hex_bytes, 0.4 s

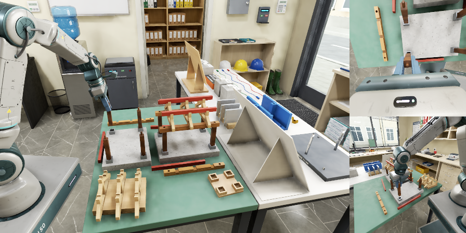R -310 464 913, 24 97 5, 19 1 -98, 17. Base. Camera 637, 0 49 87, 100 0 0

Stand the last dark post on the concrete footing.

7F180583F800800800FF4800800800
